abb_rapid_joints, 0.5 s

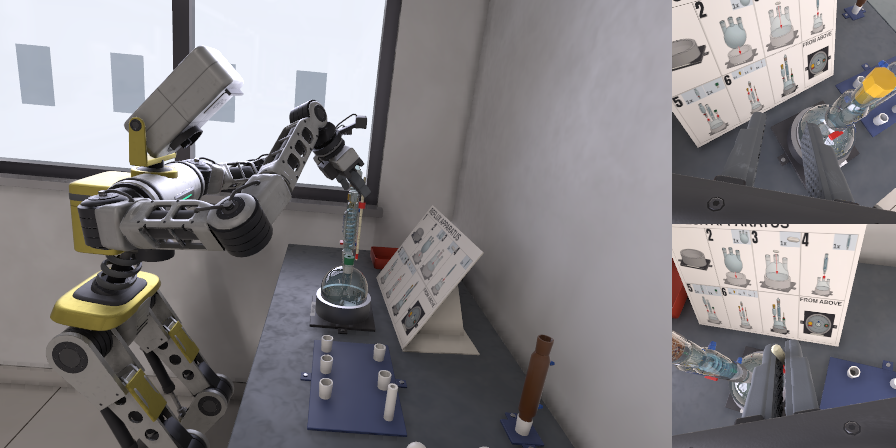R joints 98 22 -58 93 -111 92 38, 531 -26 372, 61 32 -72, 47 -88 1, 5. L joints 79 63 -44 107 -89 79 6, 501 242 328, 60 -44 -67, -60 -80 0, 30. Torso joints 333. Base. Camera 499 -1000 579, -2 96 -29, 99 5 9
T_ROB_R: MoveAbsJ [97.9,21.7,-57.5,92.5,-110.6,91.9,37.5], vmax, fine, tool0;
T_ROB_R: g_MoveTo 4.7;
T_ROB_L: MoveAbsJ [79.4,62.5,-43.5,106.8,-89.4,79.1,6.4], vmax, fine, tool0;
T_ROB_L: g_MoveTo 30.3;
Set_torso [332.5];
Set_base [0.0,0.0,0.0];

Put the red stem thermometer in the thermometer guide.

T_ROB_R: MoveAbsJ [99.5,13.4,-60.4,90.6,-113.5,91.9,44.0], vmax, fine, tool0;
T_ROB_R: g_MoveTo 0.4;
Set_base [0.2,0.0,0.0];
